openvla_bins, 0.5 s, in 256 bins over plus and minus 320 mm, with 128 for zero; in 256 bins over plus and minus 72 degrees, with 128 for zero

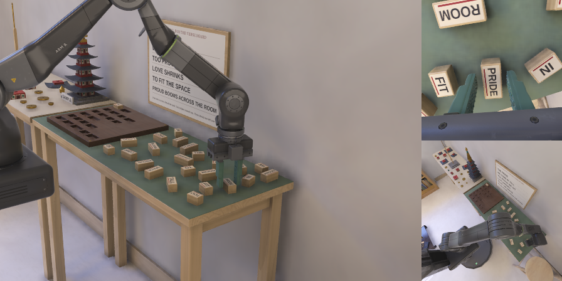R 47 108 1358, -3 94 34, 92 -10 37, 38. Base. Camera 1324, 3 -94 -34

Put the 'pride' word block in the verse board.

128 128 128 128 128 128 23 128 128 128
